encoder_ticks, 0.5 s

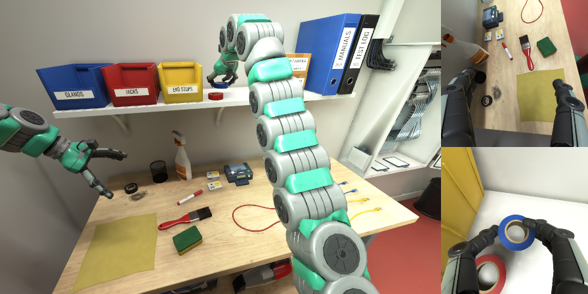R joints 3 15 -5 -2 8 30 84, 827 -91 511, 76 12 -64, 26 -96 13, 45, tips 0 -33 145, 12 21 144, -12 38 147. L joints 11 2 18 21 2 28 -21, 524 285 283, 27 -55 -79, -95 -4 -30, 126, tips 0 75 145, 12 -74 147, -12 -74 147. Camera 40 -9 637, 87 -9 -49, -10 -99 0
2082,2217,1987,2030,2141,2391,2999,45,0,-33,145,12,21,144,-12,38,147,2174,2070,2252,2284,2070,2363,1813,126,0,75,145,12,-74,147,-12,-74,147

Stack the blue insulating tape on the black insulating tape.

2084,2208,1987,2042,2147,2386,2996,33,0,-25,144,12,24,145,-12,22,145,2174,2070,2252,2284,2070,2363,1813,126,0,75,145,12,-74,147,-12,-74,147
